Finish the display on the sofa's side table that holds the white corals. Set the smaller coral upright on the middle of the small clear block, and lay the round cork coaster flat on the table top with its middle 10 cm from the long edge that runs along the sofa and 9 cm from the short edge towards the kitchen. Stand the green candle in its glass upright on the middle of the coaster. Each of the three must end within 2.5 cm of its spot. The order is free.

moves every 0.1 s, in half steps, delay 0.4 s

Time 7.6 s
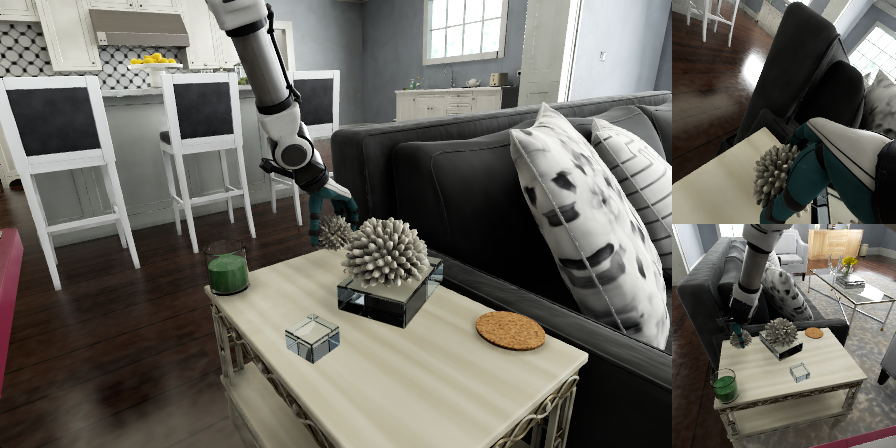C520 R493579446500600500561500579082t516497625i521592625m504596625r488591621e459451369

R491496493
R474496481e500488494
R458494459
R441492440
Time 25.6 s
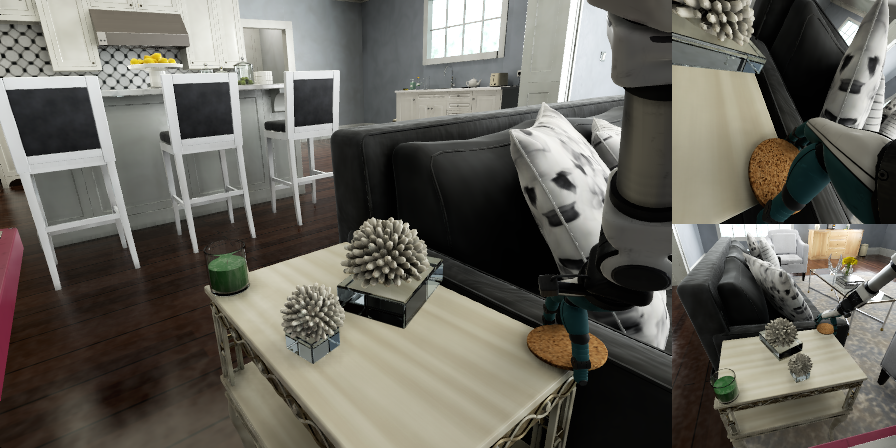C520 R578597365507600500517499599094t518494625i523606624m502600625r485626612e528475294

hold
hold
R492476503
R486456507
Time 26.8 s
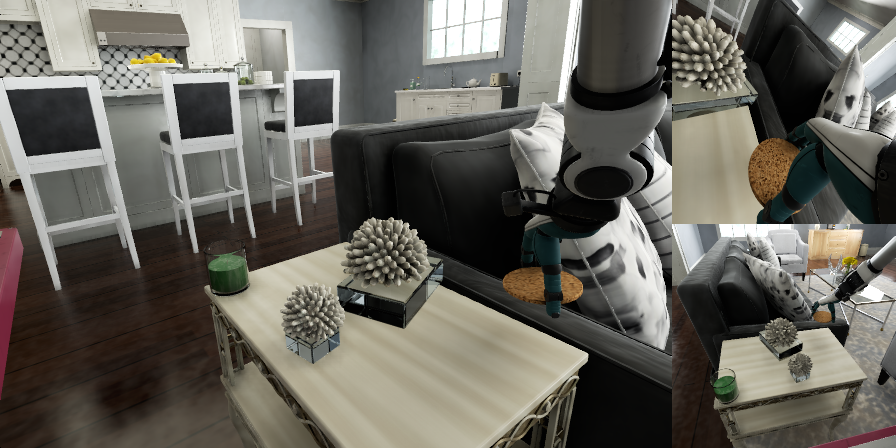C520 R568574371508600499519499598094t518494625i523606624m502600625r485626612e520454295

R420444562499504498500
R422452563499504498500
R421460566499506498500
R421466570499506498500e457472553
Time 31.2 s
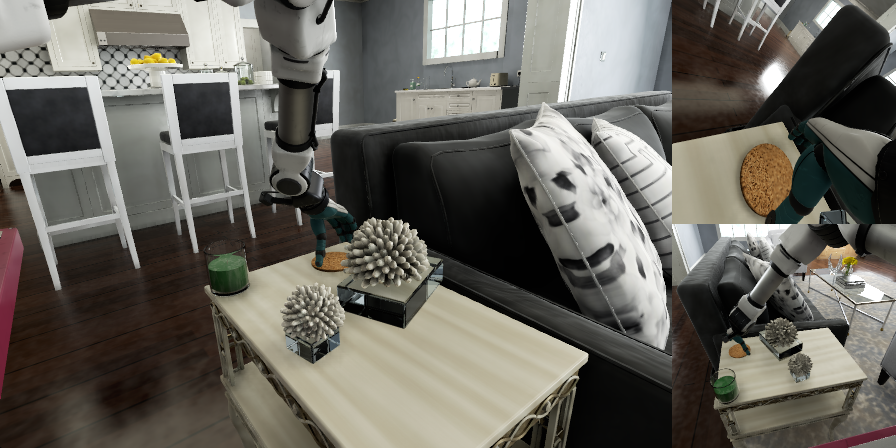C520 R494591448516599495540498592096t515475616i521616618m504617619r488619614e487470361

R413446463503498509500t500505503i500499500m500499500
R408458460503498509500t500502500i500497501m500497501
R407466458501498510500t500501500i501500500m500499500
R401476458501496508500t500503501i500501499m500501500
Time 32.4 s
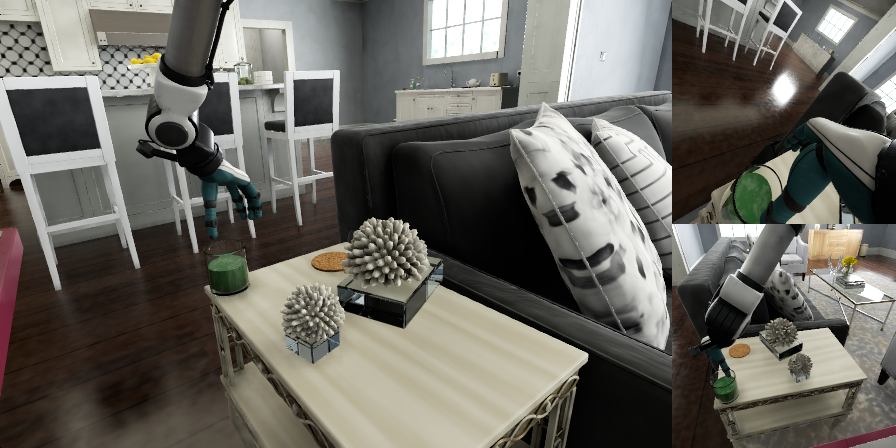C520 R443566428501600500536499593092t515496625i521603625m504605625r488608621e479443353

Rt500499500
hold
hold
R499516498t500504502i500496502m500496501r500495500
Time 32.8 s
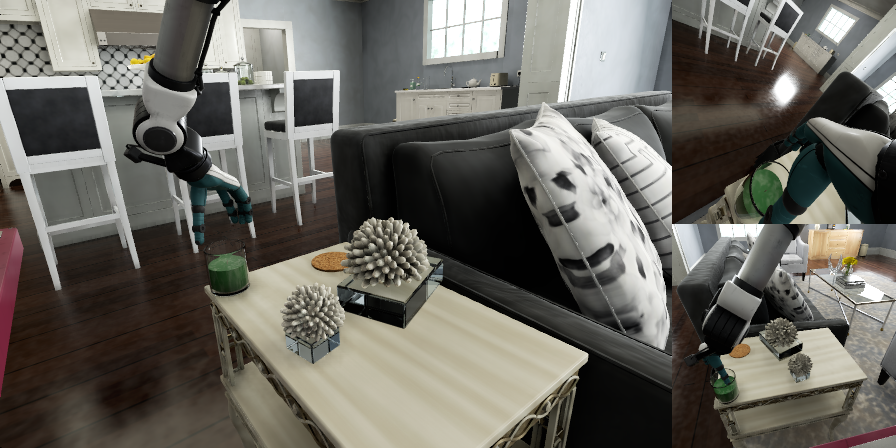C520 R440567426500600500536500593096t515488623i521606624m504607625r488608621e477444355

R501536496i500492502
R502554495t500504501i500497501m500495500r500494500
R501560497t500506501i500496500m500496500r500495500
R499548498t500504501i500499500m500501500
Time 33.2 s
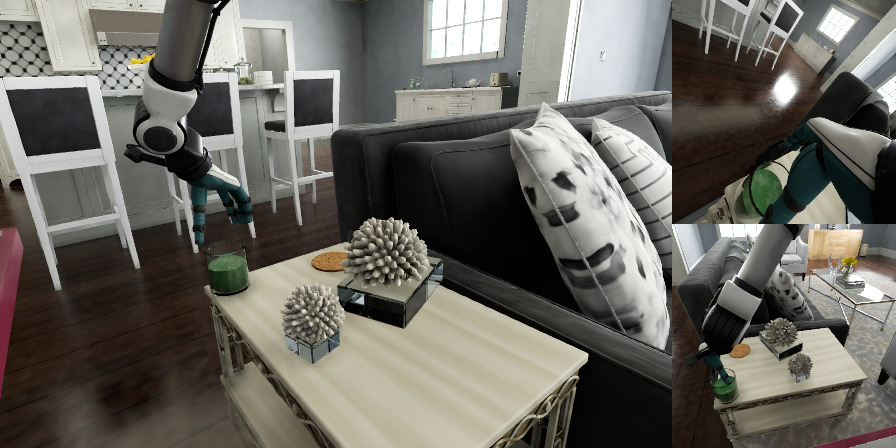C520 R440568427500600500536500593096t515487623i521606624m504607625r488608621e477444355

R497532499t500508502i500495501m500499500
R499518498500500500500m500499500r500497500
Rt500509502m500498500
Rt500508502i500498501
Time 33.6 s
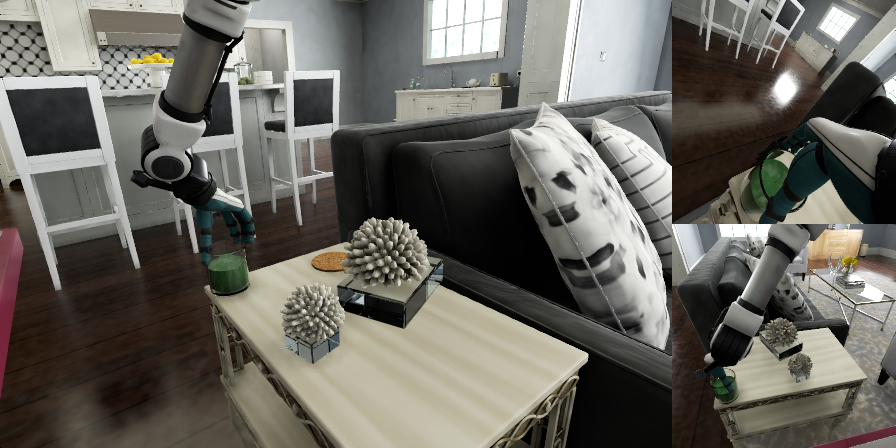C520 R441579426500600500536500593093t515492624i521599625m504601625r488600621e480453359

Rt500506501i500496500m500498500
Rt499505501i500495501
Rt499506500i500494500m500498500r500499500
Rt499508500i500495500m500497500r500498500
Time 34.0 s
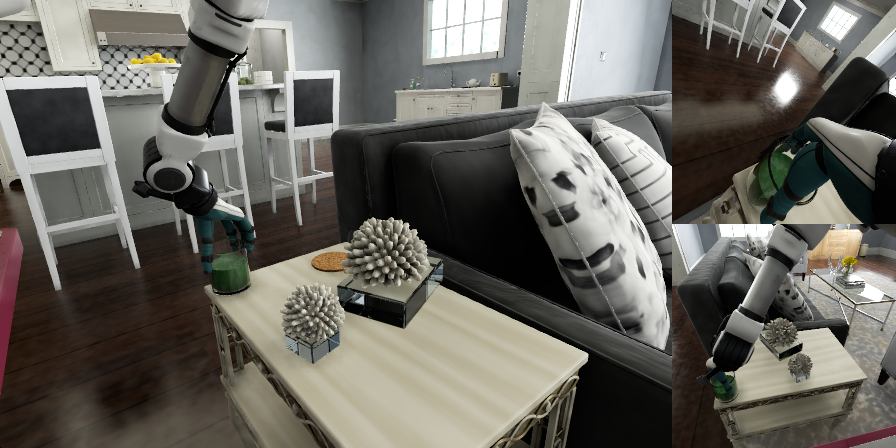C520 R440582426499600500536500593085t515498626i521596626m504600625r488596621e481457361

Rt500509500i499494500
Rt500510500i499493500m500496500r500497501
Rt500511500i499491500m500496500r500497501
R500494500t500513500i500490500m500495500r500497500
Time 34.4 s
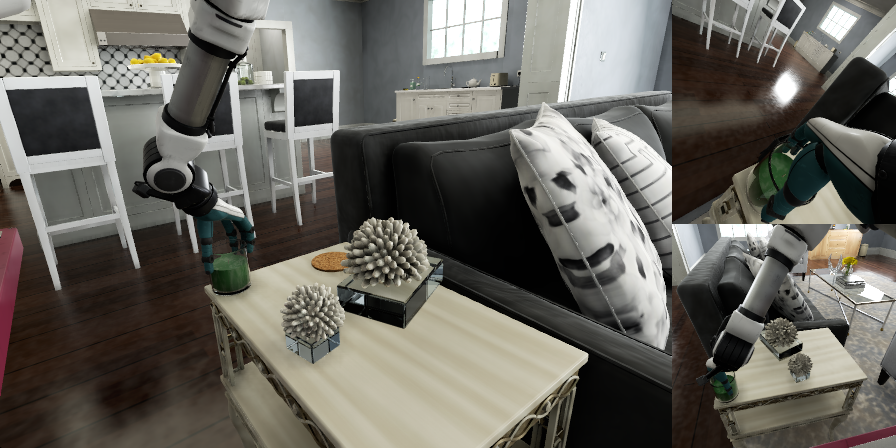C520 R440583426500600500536500593079t515502626i521592627m504598625r488596621e481458361

R500478500t500515499i500488500m500495500r500497500
R500462500t500516499i500487500m500495500
R497456499t500518499i499486500m500494500r500498500
R497460499t501520499i499485500m500493500r500497500
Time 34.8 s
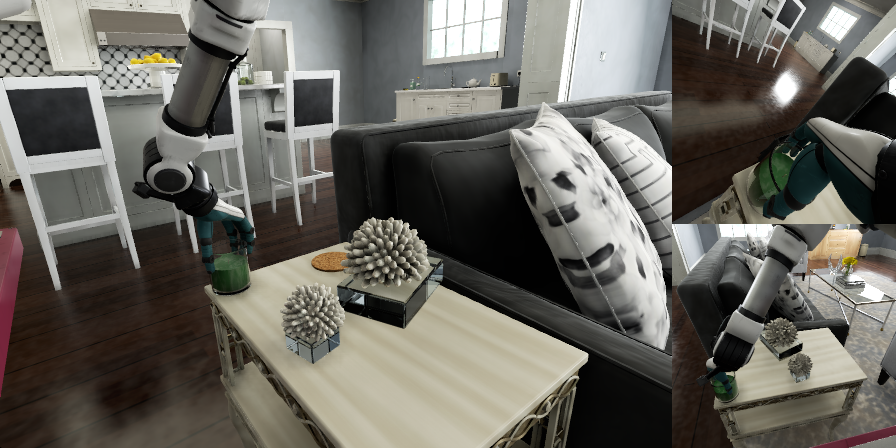C520 R440583426500600500536500593073t515505626i521591626m504594625r488592622e481458361

R498472501t501522498i499484499
R500486500t501523498i499483499m500493499r500496500
Rt501525498m500493499
Rt501527498i499483500
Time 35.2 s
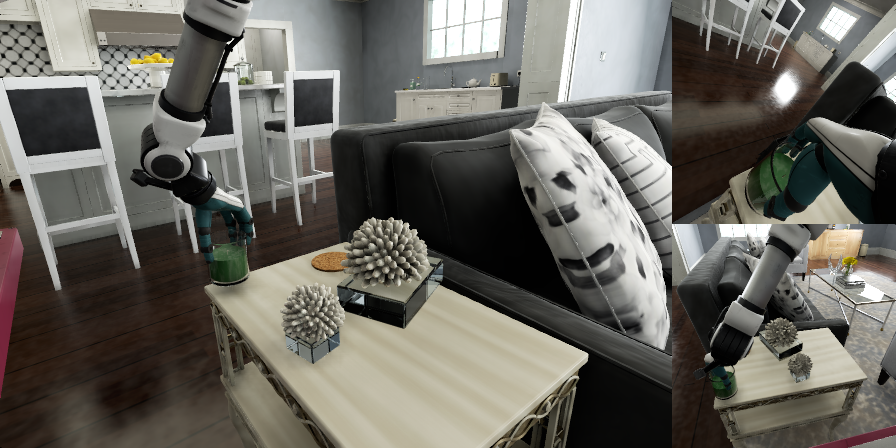C520 R440577426499600500536500593072t515505625i521590626m504593625r488590622e480453359

R502494499
R517494507t501529497i499482499m500492500r500496500e501496497
R538494517e507496491
R562492527t501531497i499480499e516498486
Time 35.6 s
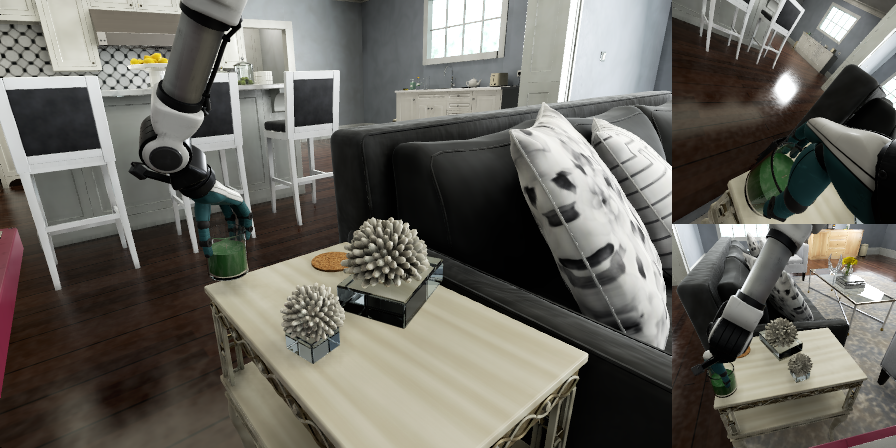C520 R441575426499600500536500593071t515505625i521589626m504592625r488589622e480450358

R585492536t501533496m501491499e524500483
R597494540t501534495i500479498r501496500e524504483
R602494543e523508486
R600494543t501536494i499478498m500490499e516510492
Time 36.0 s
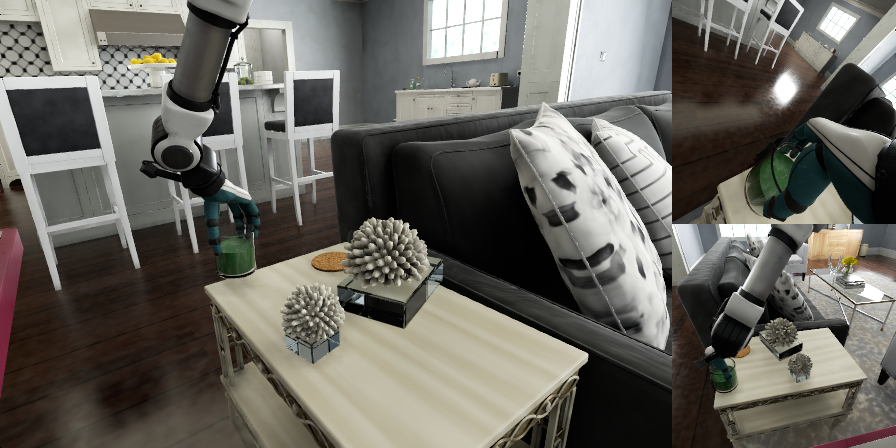C520 R446575428499600500536500593071t515505625i521589626m504592625r487588622e481450357

R602496543e512512498
R597498542e508516504
R597502542501502497500e503522509
R578510534e503528514
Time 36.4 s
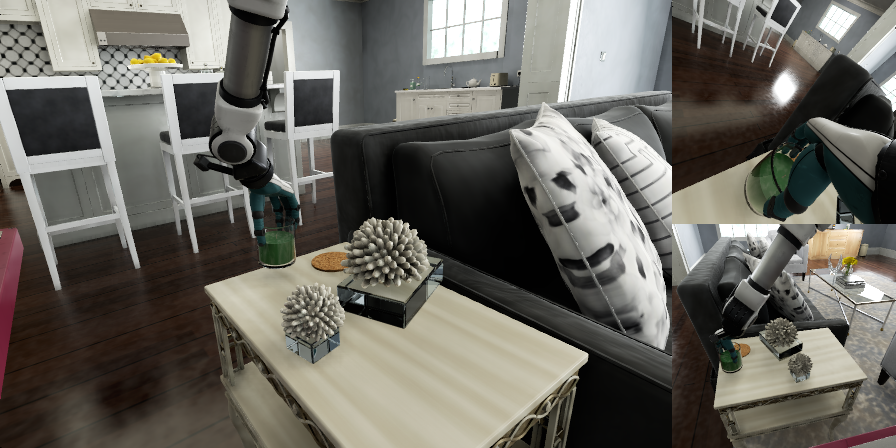C520 R467574437499600500536501593070t515505625i522589626m504592625r488588622e485451353

R560520526e503534516
R532522514e507532513
R508518504e508524506
R497508499e507514502
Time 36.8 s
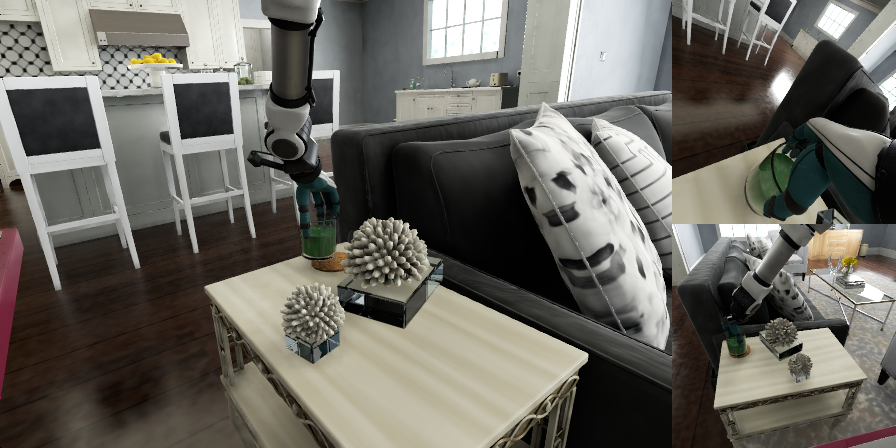C520 R488576446500600500537500593070t515505625i521589625m504592625r488588622e487454354

Re503506501
hold
hold
R499498498t500519499i500488500m500495500r500498500
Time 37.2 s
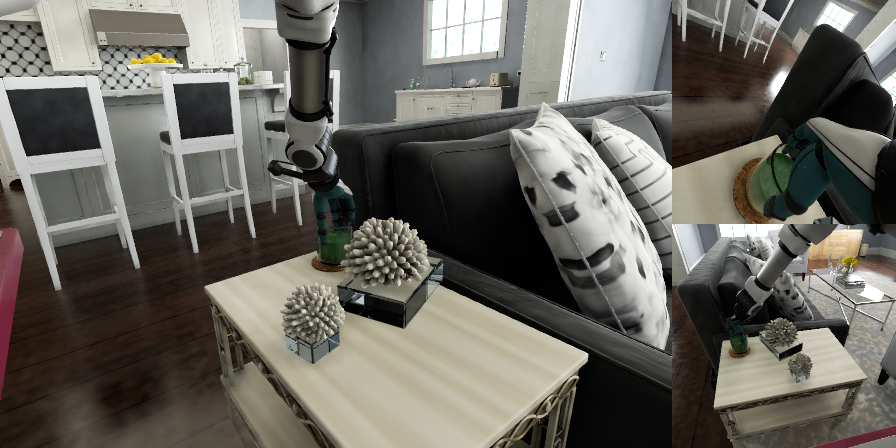C520 R494581449500600500537500593070t515505625i521589625m504592625r488588622e488460356

Rt501500500i500499500m500499500r500499500
Rt500498500i500502500m500502500r500502500
Rt500497500i500504500m500504500r500505500
Rt499490500i500511500m500511500r500511500
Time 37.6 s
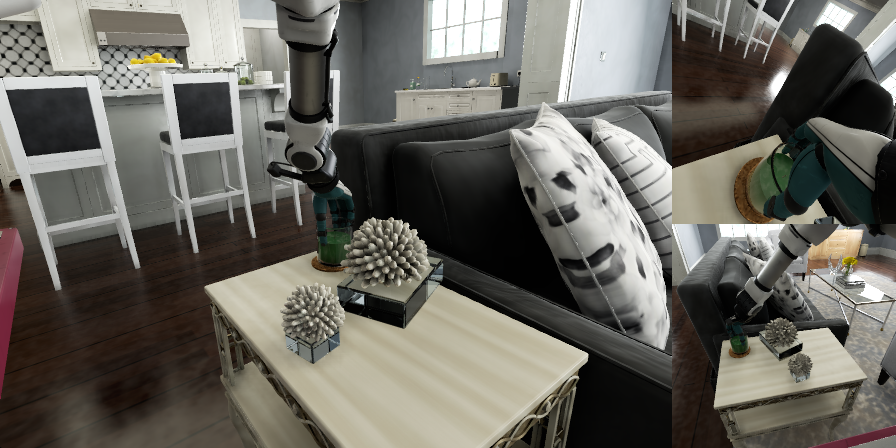C520 R494581449500600500537500593070t515505625i521589625m504592625r488588622e489460356

Rt499481497i499514499m500516499r500515499
Rt500487497i500512498m500510499
Rt500494498r500508499
Rr500504500
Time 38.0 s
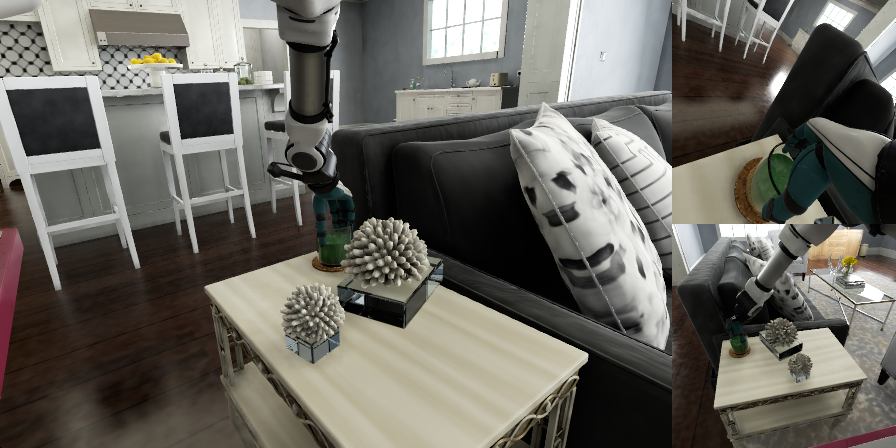C520 R494581449500600500537500593078t516501625i521593626m504595625r488592622e489460356

Rt500501500
hold
hold
hold
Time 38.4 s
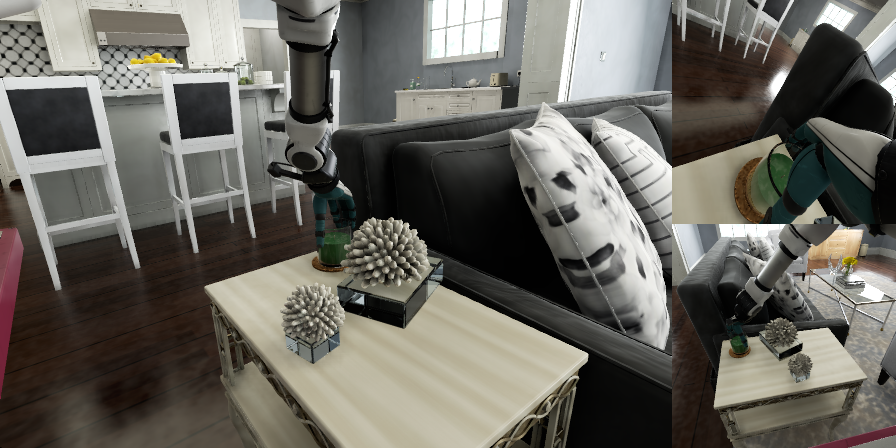C520 R494581449500600500537500593096t515486622i521607624m504607625r487607621e489460356

hold
R498488501
R498470501
R497444499
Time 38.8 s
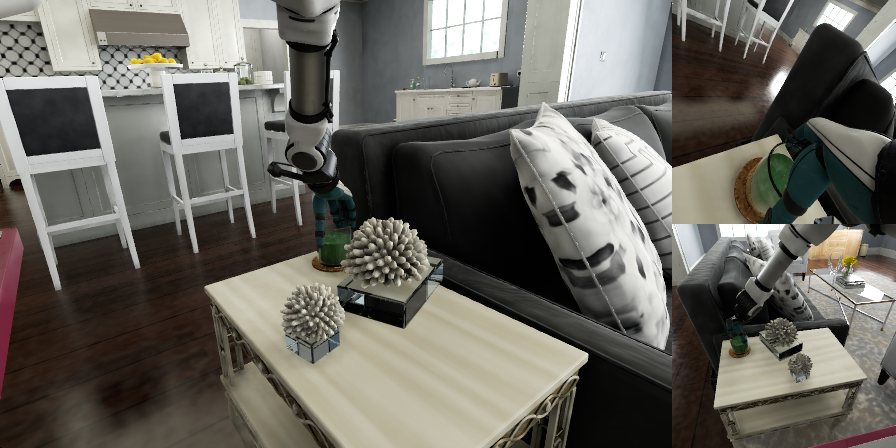C520 R494581449500600500537500593096t515487622i521607624m504607625r487608621e489460356

R499422496e463434492
R495408487e456420484
R489404474
R482412460
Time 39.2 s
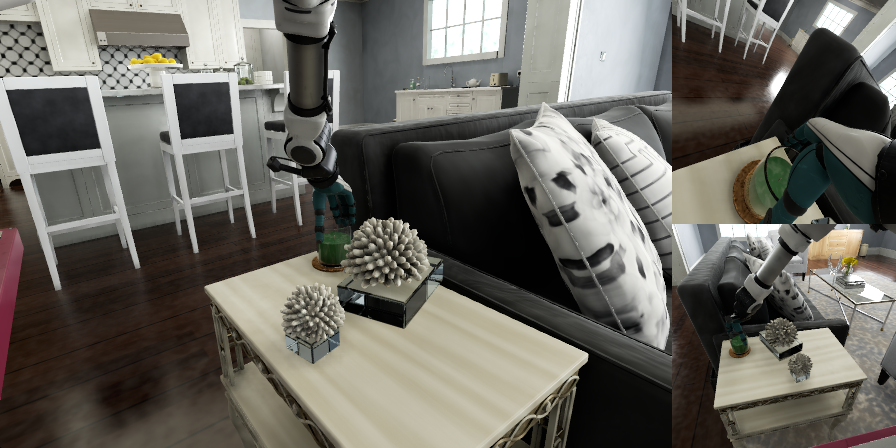C520 R493577449500600500537500593096t515487622i521607624m504607625r487608621e488458356

R478428450
R479448452
R484466461
R490482476
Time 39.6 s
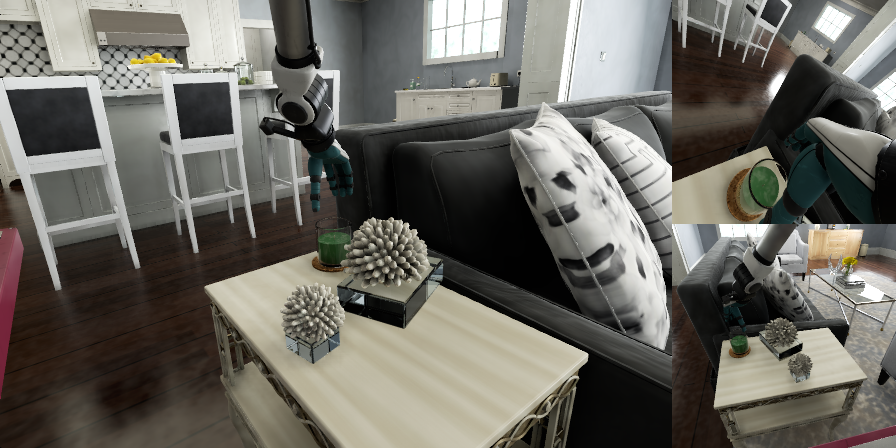C520 R492558446500600500537499593096t515487622i521607624m504607625r487608621e480442352

R494494489
hold
hold
hold
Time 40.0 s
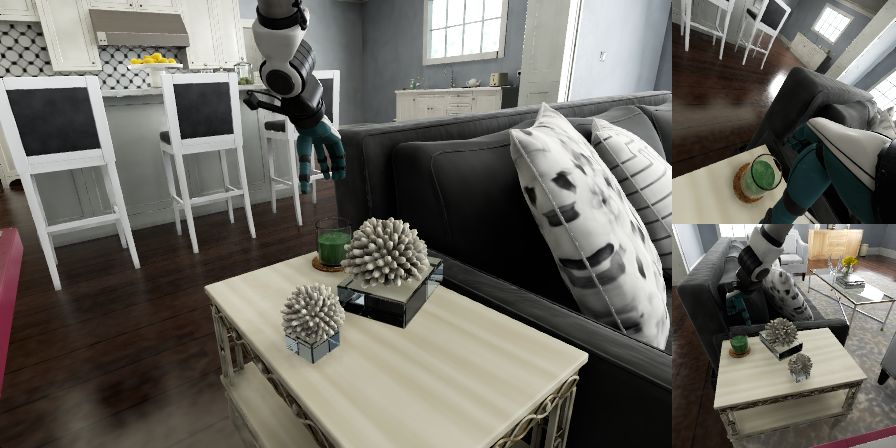C520 R489549437500600500537500593096t515487622i521607624m504607625r487608621e477430343

hold
hold
hold
hold
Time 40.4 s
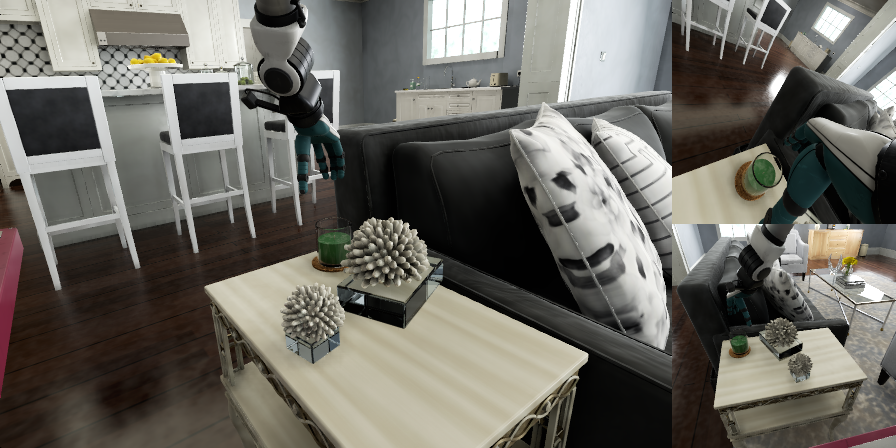C520 R488549436500600500537500593096t515487622i521607624m504607625r487608621e477429342

hold
hold
hold
hold
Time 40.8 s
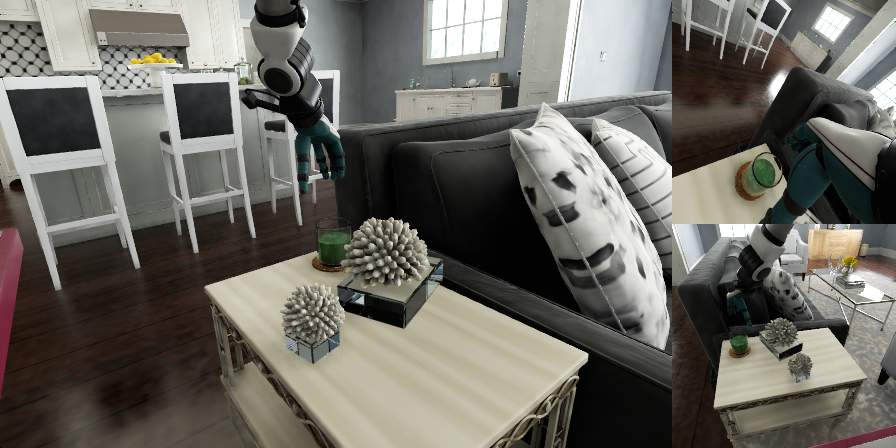C520 R488549436500600500537500593096t515487622i521607624m504607625r487608621e477429342

hold
hold
hold
hold
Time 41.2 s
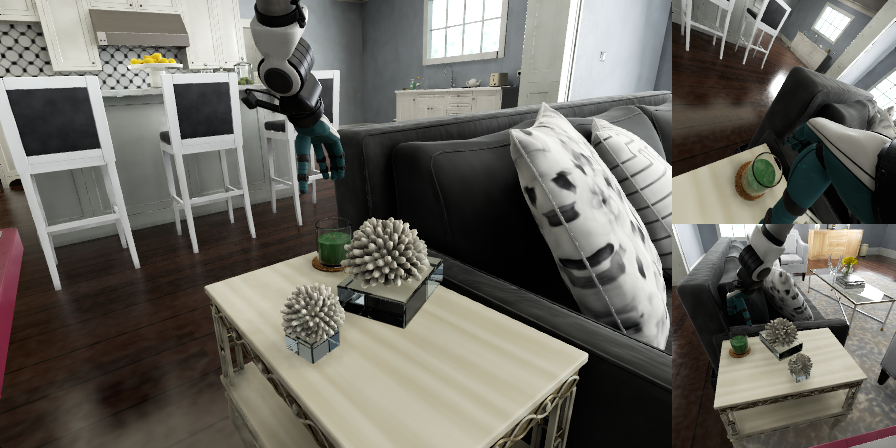C520 R488549436500600500537500593096t515487622i521607624m504607625r487608621e477429342

hold
hold
hold
hold
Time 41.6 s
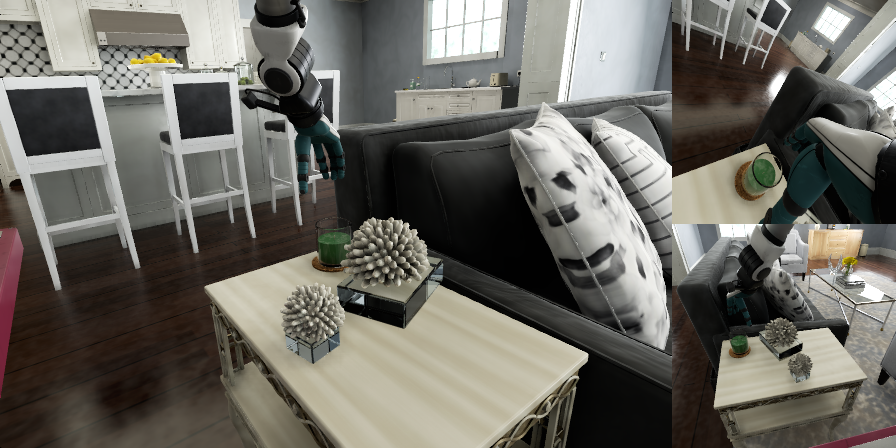C520 R488549436500600500537500593096t515487622i521607624m504607625r487608621e477429342

done
